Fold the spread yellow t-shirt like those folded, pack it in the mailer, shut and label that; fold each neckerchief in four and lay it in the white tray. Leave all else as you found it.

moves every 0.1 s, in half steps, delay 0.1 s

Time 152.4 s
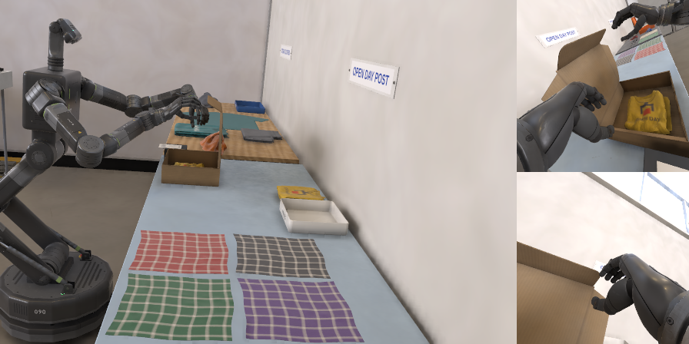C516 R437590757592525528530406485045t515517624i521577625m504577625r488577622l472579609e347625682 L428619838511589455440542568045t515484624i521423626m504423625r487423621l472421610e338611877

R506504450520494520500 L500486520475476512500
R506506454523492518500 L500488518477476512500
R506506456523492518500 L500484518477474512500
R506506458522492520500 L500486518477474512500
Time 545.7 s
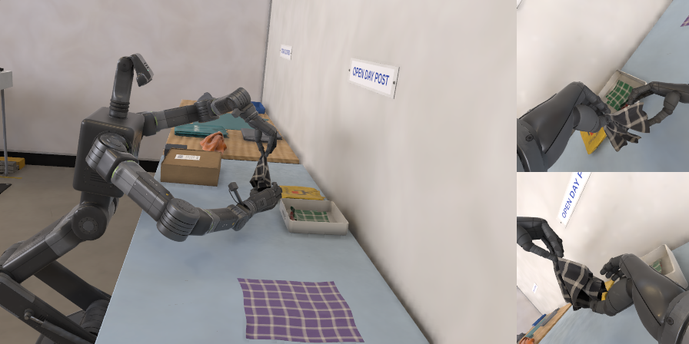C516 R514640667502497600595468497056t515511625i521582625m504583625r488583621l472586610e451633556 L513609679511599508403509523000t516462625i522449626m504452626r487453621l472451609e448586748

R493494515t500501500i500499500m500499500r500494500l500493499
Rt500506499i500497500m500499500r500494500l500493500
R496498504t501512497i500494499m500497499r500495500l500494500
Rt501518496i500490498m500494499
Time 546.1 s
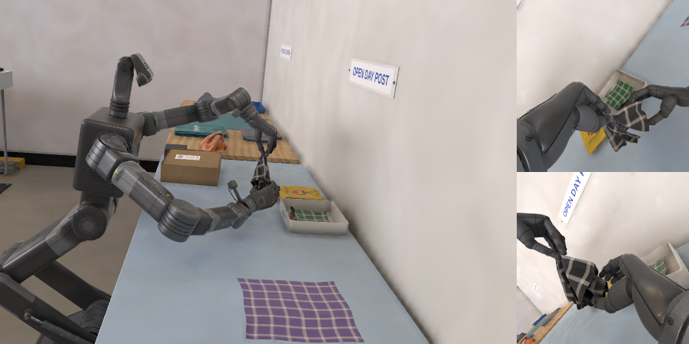C516 R514639669502497600595468497041t515520624i521575625m504576625r488573621l472575609e452635558 L513609679511599508403509523000t516462625i522449626m504452626r487453621l472451609e448586748

Rt501514497i500492499m500494499r500497500l500497500
Rt500509498i500494499m500495499r500497500l500497500
Ri500495500m500496500r500496500l500496500
Rt500500501i500498500m500497500r500496500l500496500
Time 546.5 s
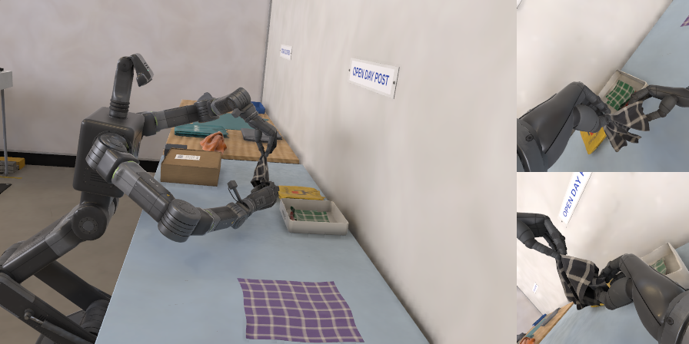C516 R514640669502497600595468497013t516538621i521564624m504569624r488568621l472569609e452635558 L513609679511599508403509523000t516462625i522449626m504452626r487453621l472451609e448586748

Rt500496502i500500501r500496500l500496500
Rt500495503i500501501m500499501r500497500l500497500
Rt499495502i500501501r500497500l500497500
Rm500499500r500497500
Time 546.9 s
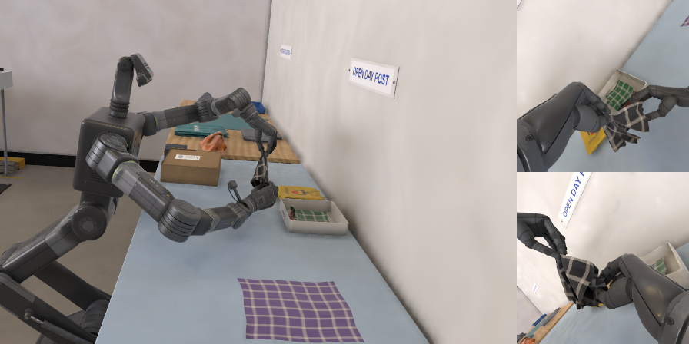C516 R514640669502497600595468497013t516536622i521562625m504566624r488563622l472564609e452635558 L513609679511599508403509523000t516462625i522449626m504452626r487453621l472451609e448586748

Rm500498500r500497500l500497500
Rt500499500
Rt500498500
hold
hold
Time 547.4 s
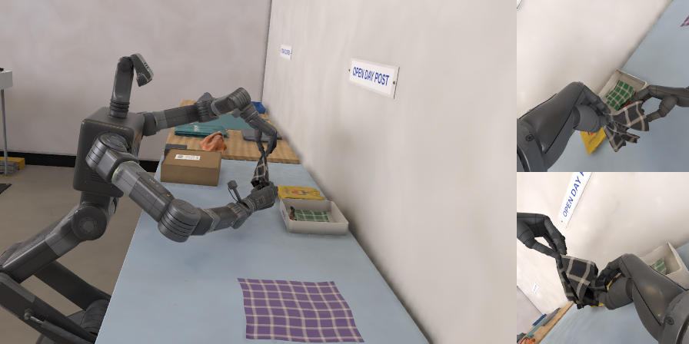C516 R514640669502497600595468497017t515532623i521563625m504564625r488559621l472561609e452635558 L513609679511599508403509523000t516462625i522449626m504452626r487453621l472451609e448586748

hold
Rt500505499i500497499m500499499
Rt501511497i500494498m500497499
Rt501515496i500493498m500496499
hold
Ri500496499m500498500r500499500l500499500
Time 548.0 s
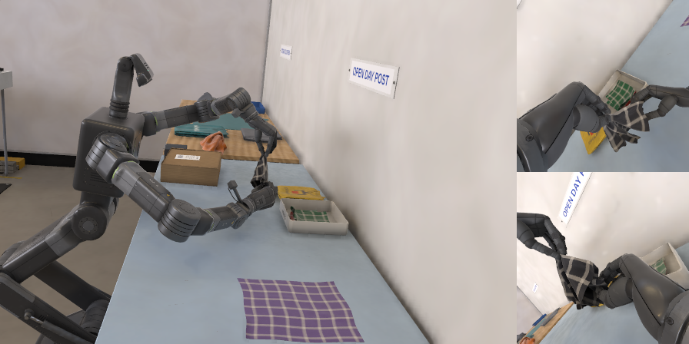C516 R514640669502497600595468497003t516541621i521558623m504561624r488559621l472561609e452635558 L513609679511599508403509523000t516462625i522449626m504452626r487453621l472451609e448586748

Rt501505498m500498500r500498500l500498500
Rt501506498i499495499r500498500
Rm500498499r500498500
Ri499494498m500498499l500499500
Rt501507498r500499500
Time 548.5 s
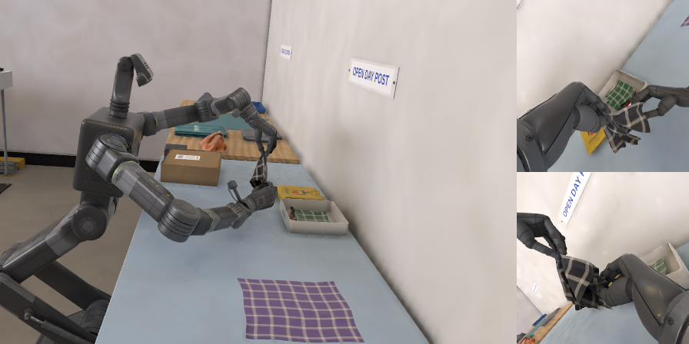C516 R514640669502497600595468497000t516543621i521558624m504559624r488557622l472559609e452635558 L513609679511599508403509523000t516462625i522449626m504452626r487453621l472451609e448586748

Rm500498500
Rr500499500l501499500
Ri500493498
Rt501507497i500492498m500497499r500499500l500499500
Rl500499500
Rt501508497r500499500l500499500
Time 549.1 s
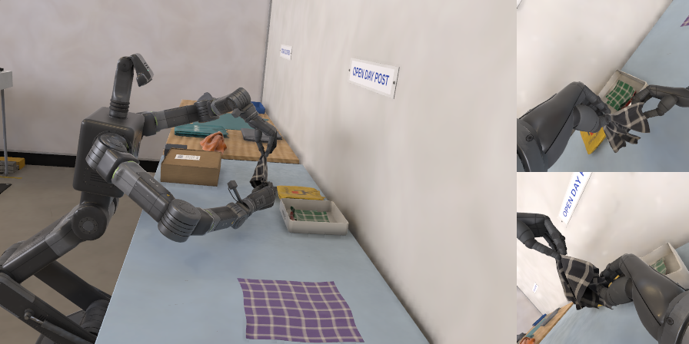C516 R514640669502497600595468497000t516543622i521558625m504557624r488555622l472557609e452635558 L513609679511599508403509523000t516462625i522449626m504452626r487453621l472451609e448586748

Rl500499500
Ri500492497r500499500
Re492518501
Re484536503
Re477546506
Re477546508
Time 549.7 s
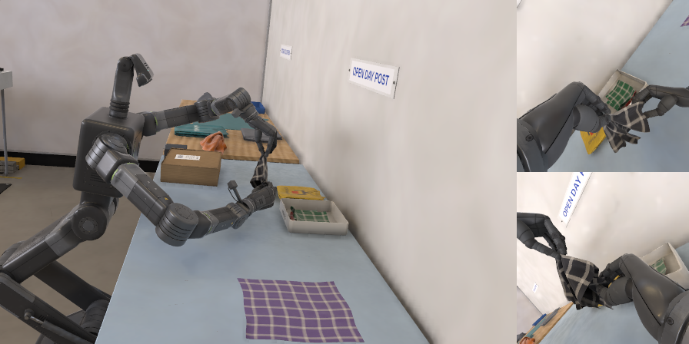C516 R514640669502497600595468497000t516543622i521558625m504557624r488554622l472556609e450638558 L513610679511599508403509523000t516462625i522449626m504452626r487453621l472451609e448587748

Re479544510
Re481540510
R500494498494500500500
R503490492488502499500 L500498502498500498500
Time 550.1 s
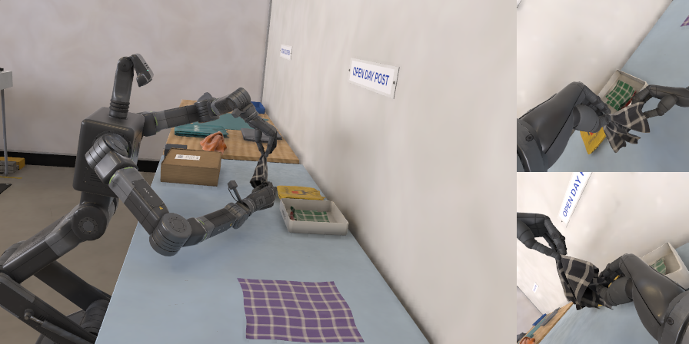C516 R514640669502498600595468497000t516543622i521558625m504557624r488554622l472556609e446647559 L513610679511599508403509523000t516462625i522449626m504452626r487453621l472451609e448587748

R503484486480502498500e484516495 L502498504496500498500
R499482484476500498500e469546511 L501498506494500498500
R502480480472500498500e468552521 L503498506494500498500
R508484479470504498500e481532516 L503498506494500498500
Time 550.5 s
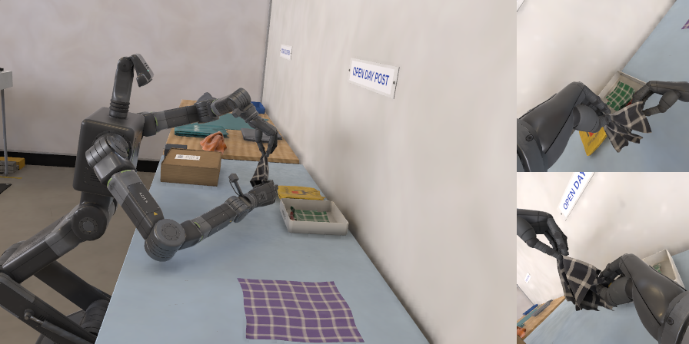C516 R514638667502511599594466502000t516543622i521558625m504557624r488554622l472556609e442651559 L513610679513599505403511523000t516462625i522449626m504452626r487453621l472451609e447587749

R508480481470502498500e500502504 L504500504494500498500
R505480482472502498500e508492501 L504498504494502498500
R505476482472502496500e514484495 L502498504494502498500
R503476484472502496500e519474492 L501500506494500500500
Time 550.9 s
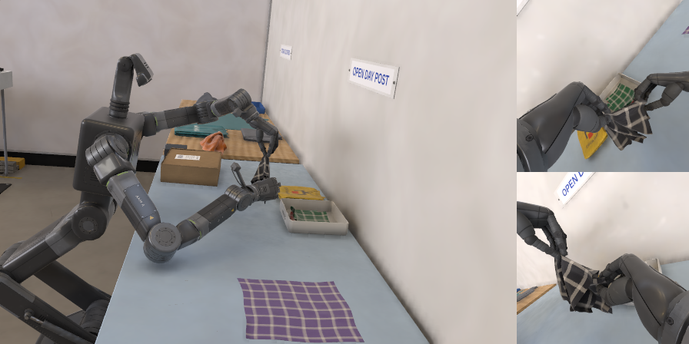C516 R516635662505531595594466507000t516543622i521558625m504557624r488554622l472556609e440655561 L515610680514599501404514523000t516462625i522449626m504452626r487453621l472451609e447589751

R505476484472500496500e523466490 L501500506492500499500
R503476486472500498500e523462490 L503498506494500498500
R505476486470500498500 L504498504494500498500
R505474488470502496500 L504498504494500498500
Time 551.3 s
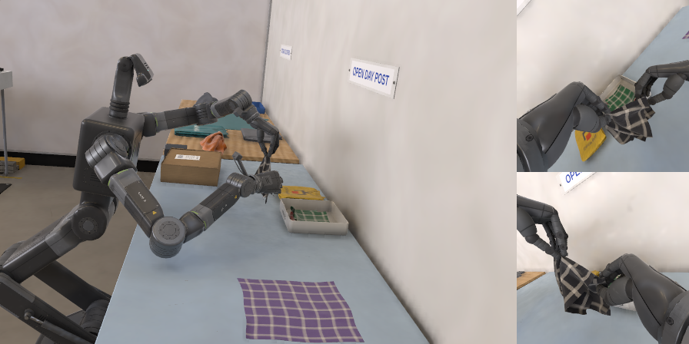C516 R518632659506549587593465513000t516543622i521558625m504557624r488554622l472556609e444649559 L516610681515599497404516523000t516462625i522449626m504452626r487453621l472451609e446591753

R505474490470502496500 L504500504494500498500
R503474492472500496500 L501500506494500498500
R503470490472500496500 L501498506494500498500
R503472490472500498500 L503498506494500498500
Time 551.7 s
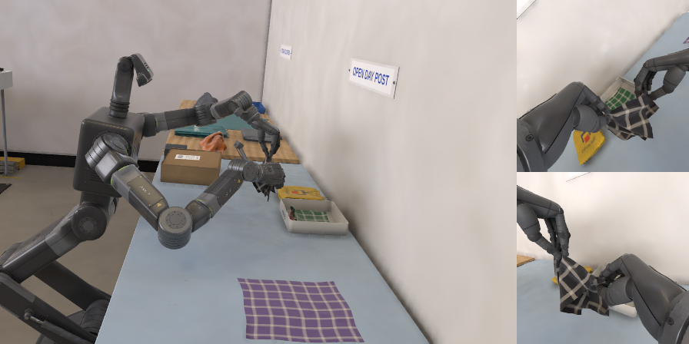C516 R519627656509564576592465519000t516543622i521558625m504557624r488554622l472556609e449641559 L517610681517598493404518522000t516462625i522449626m504452626r487453621l472451609e445592754

R504470494470502498500 L504498504494500498500
R504470496470500496500 L504498504494500498500
R504470498470500496500 L502498504494500498500
R504470498472500496500 L501500506494500498500
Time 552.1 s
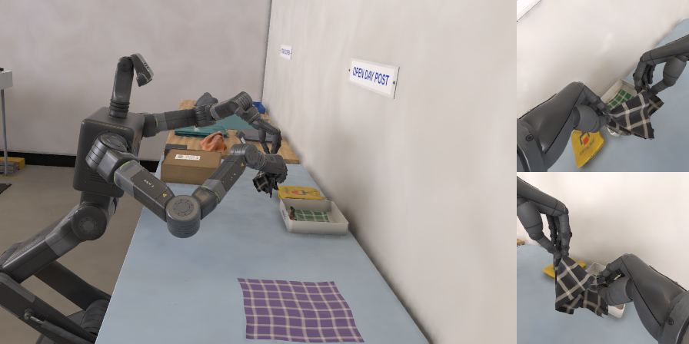C516 R521623654511578561591467526000t516543622i521558625m504557624r488554622l472556609e454632560 L518610682518598489404520521000t516462625i522449626m504452626r487453621l472451609e445594756

R502472500472500496500 L501500506494500498500
R504470500472500496500 L503498506492500497500
R504470502470502496500 L504498504
R502470502472502496500 L504498504494500498500
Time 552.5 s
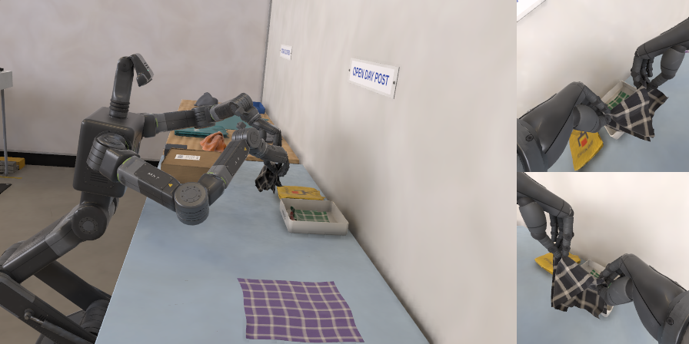C516 R522618654513588545590470532000t516543622i521558625m504557624r488554622l472556609e459623563 L519611683520597485405523520000t516462625i522449626m504452626r487453621l472451609e444595757

R502474502476500496500
R500480502484500499500 L500498502496500500500
R500488500490500499500m500498500
hold
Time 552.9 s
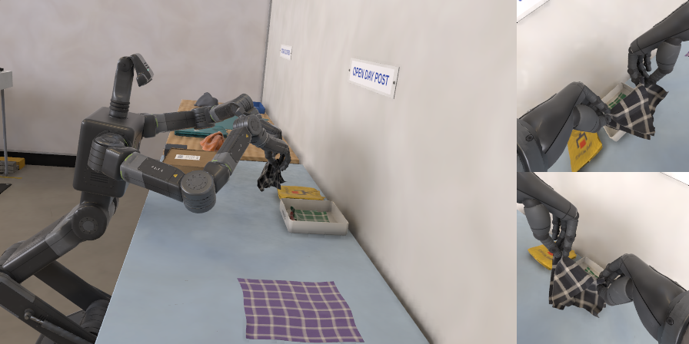C516 R523614654515594532590473535000t516544622i521557625m504556624r488554622l472556609e463616568 L520611684521596482405524520000t516462625i522449626m504452626r487453621l472451609e443597758

Rl500499500 L498498500
Rt501509497r500499500
hold
Ri499491498
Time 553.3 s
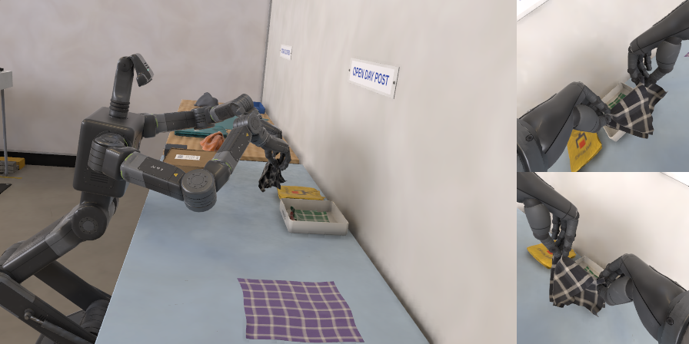C516 R523614654516594531590473535000t516544622i521558625m504556624r488553622l472555609e463615568 L520611683521596482405524520000t516462625i522449626m504452626r487453621l472451609e443597758

Rm500498499
Ri499490497r500499500l500499500
Rt501510496m501498499
Rl500499500
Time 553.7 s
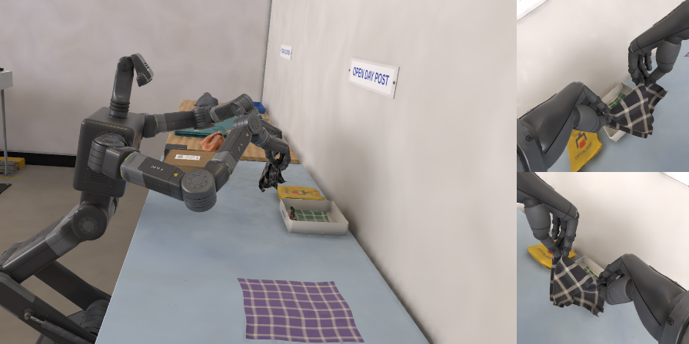C516 R523614654516594531590473535000t515544622i521557626m504555624r488552622l472554609e463615568 L520611684521596482405524520000t516462625i522449626m504452626r487453621l472451609e443597758

hold
hold
hold
hold
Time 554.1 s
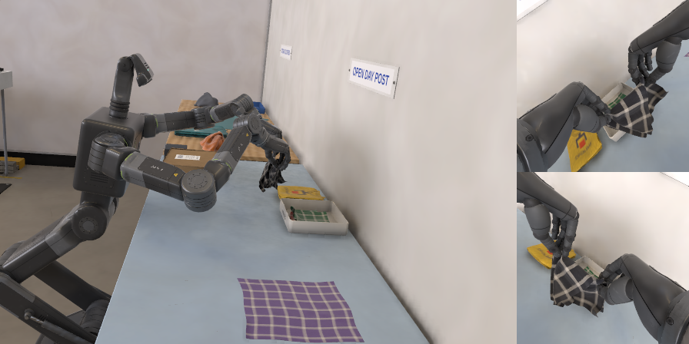C516 R523614654516594531590473535000t515544622i521557626m505555624r488552621l472554609e463615568 L520611684521596482405524520000t516462625i522449626m504452626r487453621l472451609e443597758

hold
hold
hold
R496500502506500500500 L496492500
R494504501514500501500 L496488500
